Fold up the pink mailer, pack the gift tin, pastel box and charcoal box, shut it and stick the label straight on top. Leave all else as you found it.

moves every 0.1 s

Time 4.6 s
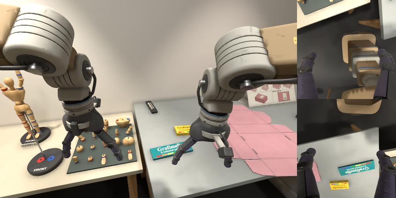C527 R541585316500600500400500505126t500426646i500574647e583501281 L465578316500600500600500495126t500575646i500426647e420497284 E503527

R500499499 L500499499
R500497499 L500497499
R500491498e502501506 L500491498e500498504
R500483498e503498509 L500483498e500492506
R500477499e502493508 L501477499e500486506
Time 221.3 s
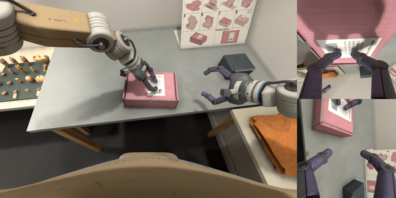C559 R556600324454563563501429571060t500462646i500538646e641553260 L511620339554584502501498600018t500517645i500482646e432535309 E500560

Li500499501
Lt500505502
hold
Lt500506502
Lt500506503
hold
Lt500507503
R498498499 Lt500507503i500498502
hold
R499499500 Lt500508504
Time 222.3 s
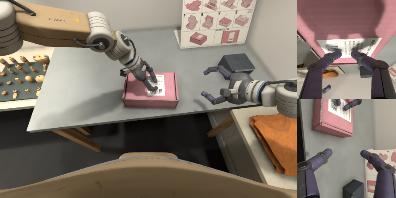C559 R556600324454563563501429571060t500462646i500538646e641553260 L511620339554584502501498600018t500517645i500482646e432535309 E500560

L498508498t500514503i500492502
L498498498t500528502i500478501
L497485498t500535500i500471500
L483473500t500532499i500476499
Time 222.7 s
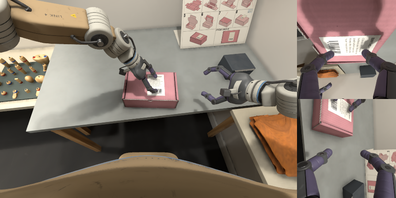C560 R556600324454563563501430571060t500462646i500538646e641553260 L510618338553585501501498600058t500541647i500466648e431533308 E500560

L464468498t500504499i500494499
L451473495t500490500i500503500e457476491
L447481494t500487500i500506500
L446485494
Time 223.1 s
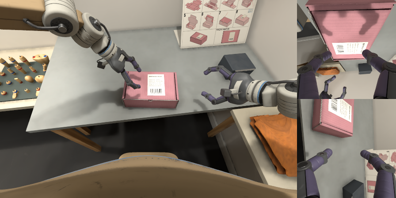C560 R556600324454563563501429571060t500462646i500538646e641553260 L493607337553585501500498600065t500542646i500460647e415523304 E500560

L445486495t500497500
L445485494
L446486494
L446486494
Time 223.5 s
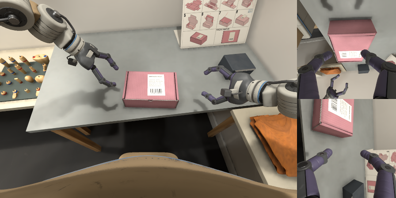C560 R556600324454563563501429571060t500462646i500538646e641553259 L470602335553585501500498600060t500539646i500462647e397519296 E500560

L449486495
L465490496
L486495498
R500499499 L498499499
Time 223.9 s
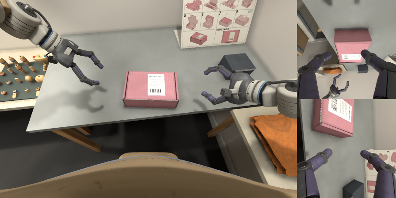C560 R556600324454563563501429571060t500462646i500538646e641553260 L456598334553585501501499600060t500539646i500462647e388518289 E500560

hold
hold
hold
L521505499500501500500t500489500i500511500
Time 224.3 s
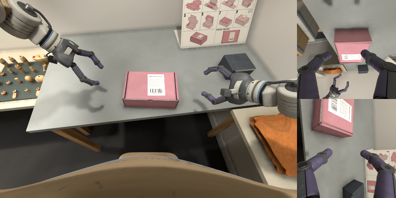C560 R556600324454563563501429571060t500462646i500538646e641553260 L457598334553585501501499600060t500538646i500462647e388517289 E500560

L543511499t500488500i500512500
L554514499t500488500i500512500
L554514499t500488500i500513500
L554514498t500492498i500511497e539508522
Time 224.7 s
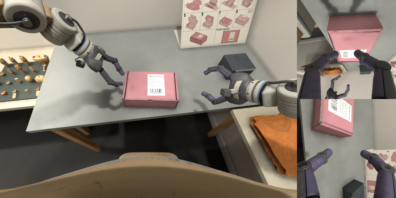C560 R556600324454563563501429571060t500462646i500538646e641553260 L479605334553585500502499600028t500522646i500477647e400521298 E500560

L553514498501500500500t500496500i500504500e542509520
L552514498t500493498i500510497
L552517499t500485495i500521492
L547524499500500499500t500497499i500504499
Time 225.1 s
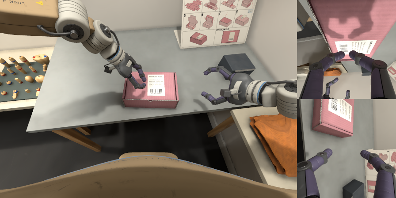C560 R556600324454563563501429571060t500462646i500538646e641553260 L499611334552585500502499600008t500513644i500489643e419527306 E500560

L540529498t500506502i500493503
L523523498
L507514499501500500500
L499509499
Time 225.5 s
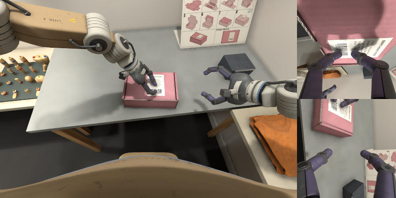C560 R556600324454563563501429571060t500462646i500538646e641553260 L510620334553585500503499600018t500517645i500483646e429534308 E500560

L497508498
L497509498
L497506498t500502502i500498501
L497495498t500503502i500500501
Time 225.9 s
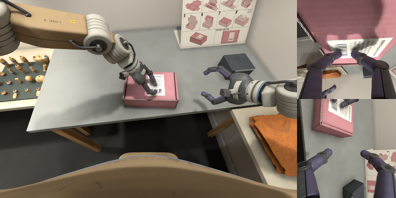C560 R556600324454563563501429571060t500462646i500538646e641553260 L510620334553585500503498600018t500517645i500482646e429535308 E500560

L494483498t500499500i500505499
L480472499t500501500i500499500
L462469498i500499500e466475494
Re500502499 L451475499e460478489
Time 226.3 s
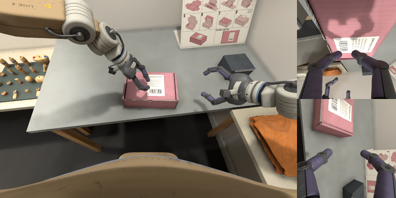C560 R556601324454563563501429571060t500462646i500538646e641554259 L500611333553585500502498600020t500519646i500482646e421529307 E500560

L448481500500500500500
L447485499
L447484500
L446485499499499500500
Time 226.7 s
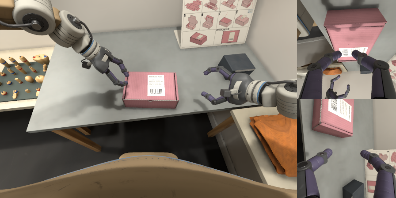C560 R556600324454563563501429571060t500462646i500538646e641553259 L478604334553585500502498600020t500519646i500482646e404522300 E500560

L445485499
L446485499
L451487499e474490479
L468491499
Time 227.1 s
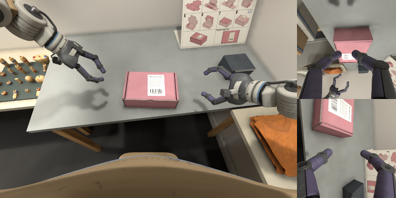C560 R556600324454563563501429571060t500462646i500538646e641553259 L457599334553585501501499600020t500519646i500482646e389519290 E500560

L489496499
hold
hold
hold
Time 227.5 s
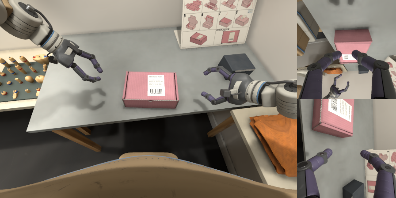C560 R556600324454563563501429571060t500462646i500538646e641553259 L456599334553585500501499600020t500519646i500482646e388518289 E500560

hold
hold
hold
hold
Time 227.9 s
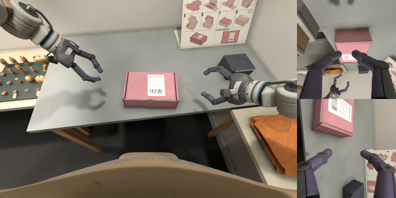C560 R556600324454563563501429571060t500462646i500538646e641553259 L456599334553585500501499600020t500519646i500482646e388518289 E500560

hold
hold
hold
hold
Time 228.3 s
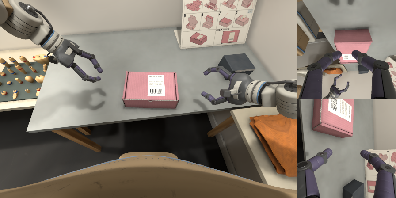C560 R556600324454563563501429571060t500462646i500538646e641553259 L456599334553585500501499600020t500519646i500482646e388518289 E500560

done
